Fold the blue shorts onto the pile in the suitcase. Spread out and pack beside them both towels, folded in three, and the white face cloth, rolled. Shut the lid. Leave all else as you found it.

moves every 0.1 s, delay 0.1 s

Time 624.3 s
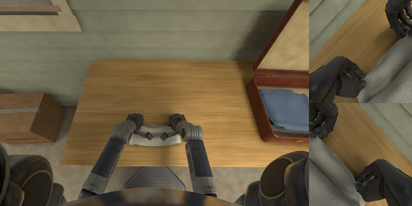C560 R526685320500600499475501597000t515545621i520560625m504557624r488552622l472555610e539624219 L481686321500600500474500404000t517455622i522441626m504444625r487448622l472446609e447626223 E501560

R502498505502500500500 L499499502500500500500
R501497505502500500500 L499497504501500500500
R501496505502500500500 L499496506m500507497
R501496506502500500500 L500497507502501500500
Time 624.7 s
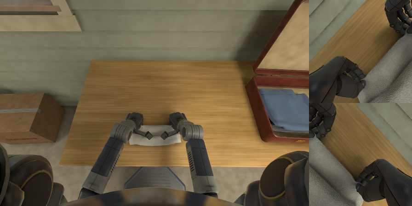C560 R527685322500600502475498597000t515545621i519560625m504557624r488552622l472555610e539625220 L481685322500600501473501404000t517455622i522441626m504444625r487448622l472446609e447627223 E501560

R500498508502500500500m501493497 L500498507
R500499510502500500500 L500499509502500500500t502479490r500501500
R501499512503500500500 L499499512503500500500m501507497
R501499515503500500500 L499499515503500500500l500501500
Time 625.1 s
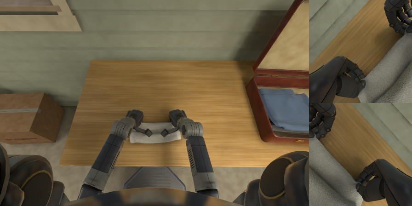C560 R527684326500600505474495597000t515545621i519560626m504557625r488552622l472555610e541626222 L481685326500600504473504404000t517455622i522441626m504445625r487449622l472446609e447627226 E501560

R501499517503500500500 L500499516503500500500m500508497
R501499517503500500500 L500499517503500500500i498519493
R500499516503500500500 L500500516503500500500
R500499513503500500500 L499499514503499500500t502479489m501508496r500501500l500501500
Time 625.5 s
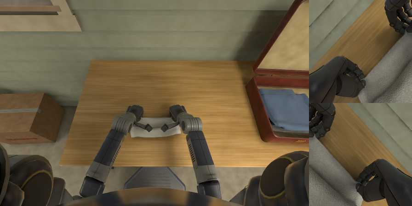C560 R527684334500600509474491596000t515545621i519560626m504557625r488552622l472555610e545628227 L481684334500600508473508404000t517454622i521441626m503445625r487449622l472447609e447629231 E501560

R500499510504500500500l500499500 L500499510503499500500i500519492
R500498505505500500500 L500497505505500500500
R500496500507500500500 L499496499507500501500
R499493495508500501500 L499494495508500500500t501478489
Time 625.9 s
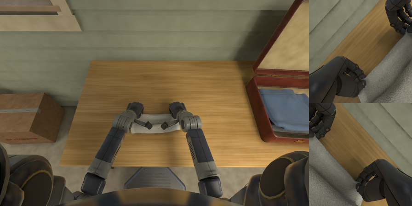C560 R527683338500599515474485596000t515545621i519560626m504557625r488552622l472554610e547629230 L481684338500599514473513405000t518455622i523441626m504446625r487450622l472448609e447629233 E501560

R500491493509500500500 L500491493509500500500
R501491492510500500500 L500490492509500500500
R500491491510500500500 L500491491510500500500
R500492490510500500500t503519491 L499492490510500500500
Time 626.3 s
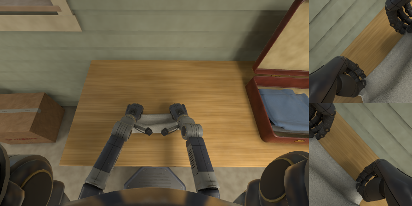C560 R527679336500596529474472593000t515545621i519560626m504557625r488552622l472554610e543626223 L481680336500596527473526407000t518454622i524441626m504446625r487450622l472448609e448628226 E501560

R501492489510500500500 L500493489510500500500
R501493488510500500500 L500494488510500500500
R501496487510500500500 L500496487510500500500i496519493
R500499488510500500500 L499498488510500501500
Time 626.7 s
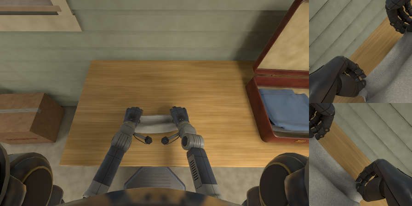C560 R527676332499590543474458587000t515546621i519560626m504557625r488552622l472554610e543623214 L481677332500591541473540412000t518454622i523441626m504446625r487450622l472448609e450624217 E501560

R500500489509501500500 L499500489509500501500
R501501490508501500500 L499501489509500500500i499520492m501507497
R501501490508500499500 L500501489509500500500t502478489r500501500
R501501490508500499500 L499501490508500500500l500501500
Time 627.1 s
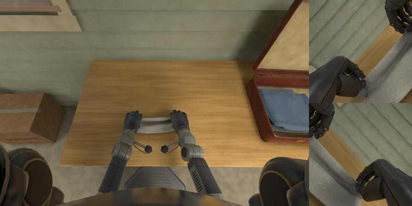C560 R527676328500584555475447581000t515546621i520561626m504557625r488552622l472554610e550621208 L481676327500584554473552419000t518454622i523441627m504447625r487450622l472448609e460619209 E501560

R501500490508500500500 L499500491508500500500
R500501491507500500500 L499501491507500500500m500508496
R500501492506500500500 L499501492506500500500
R500501493505500500500t503519491e509499499 L499501493505500500500
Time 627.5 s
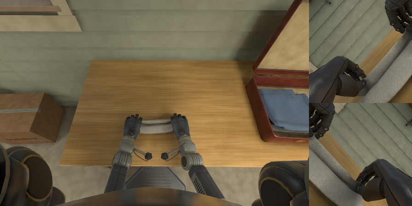C560 R527676324500577564474438574000t515546621i520561626m504557625r488552622l472554610e556620206 L481676324500578563473561425000t519454622i524441627m504447625r487451622l472449609e467615206 E501560

R500501494505500500500 L499502493504500500500
R500502494504500500500 L500502494504500500500e498499498
R500502494503500500500i500480493 L499502495504500500500e496501498
R500503495503500500500 L499502495503500500500e499500499
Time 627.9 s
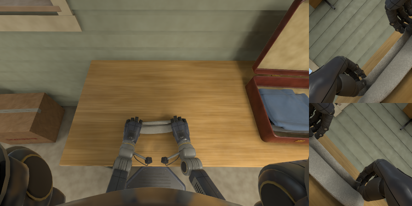C560 R527676322500572569474433570000t515546621i519561626m504557625r488552622l472554610e559619206 L481677321500573568473566430000t519454622i524441627m504447625r487451622l472449609e469614205 E501560

R500503495503500500500r500499500 L499502495503500500500
R500502496503500500500t503520490m500492496 L499503496503500500500
R500502496503500500500 L500503496503500500500
R500502497503501500500l500499500 L500502497503500500500
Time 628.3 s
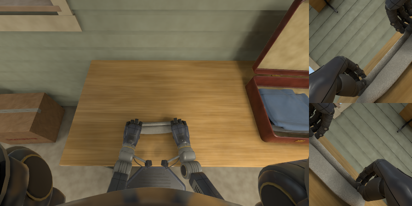C560 R527677320500569572474430567000t515546621i520561626m504557625r488552622l472554610e560619206 L481678320500570571473569433000t519454622i524441627m504447625r487451622l472449609e469614205 E501560

R500502497502501500500 L499502497
R500501498501500500500 L499501498501500500500
hold
hold
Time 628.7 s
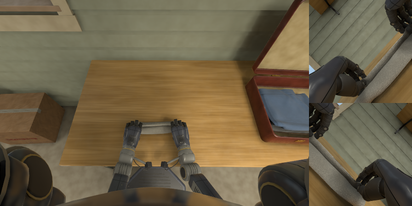C560 R527678319500567574474428565000t515546621i519561626m503557625r488551622l472553610e560619206 L481678319500568573473570434000t519454622i524441627m504447625r487451622l472449609e469614206 E501560

R500499500 L499498501
R500497500t503517492i501482493m501493497 L499496502t499483492i496516494m501505497r500498500l500498500
R500496500t502511496i501485495m501495498r500501500l500502500 L499495502t498496498i497509497m500500499r500494500l500495500
R500496500t500498500i500494497m501500499r500506500l500505500 L499495501t497508501i497502498m500496500r500491500l500493500
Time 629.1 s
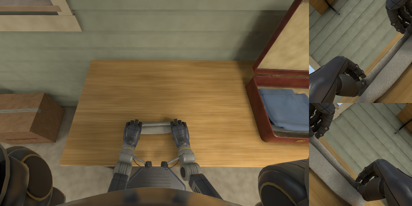C560 R527677319500567574474429565000t516546621i521560626m503557625r488551622l472553609e560619206 L481677319500568573473570434000t518454622i523441627m504447625r487450622l472448609e469614205 E501560

R499496500t499489503i499500499m500503500r500507500l500507500 L499494501t497513502i498499498m500492500r500490500l500491500
R499497500499500500500t499487503m500503500r500508500l501506500 L499494501t497512502i499501498m500494500r500495500l500494500
R499497500t499485502i500504499m500506500r500508500l500506500 L500495500500500499500t497514501i499495499m500493500r500494500l500493500
R499497500t500493500i500503500m500504500r500505500l500506500 L500496500t499506500i500495500l500494500
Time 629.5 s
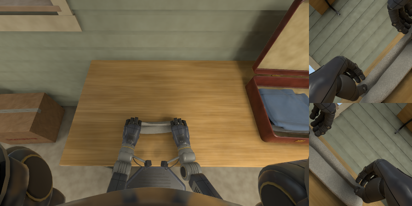C560 R527676319500568573475429566010t515535624i521560625m504560625r488560622l473560609e560619205 L480675320500568573473570434011t515467624i521441625m504440625r487440622l472439609e469614205 E501560

R500497499498500500500t500495500i500505500m500505500r500505500l500507500 L500498500499499499500t500504500i500494501m500496500r500494500l500494500
R500498499497500500500i500504500m500504500r500504500l500506500 L500499499497499500500t501501500m500497500l500496500
R500499498495500500500t500498500i500503500 L500499497495500500500
R499500495493500500500t500498500i500502500m500502500r500502500l500502500 L500499495494501500500t500502500i500498500m500498500r500498500l500498500
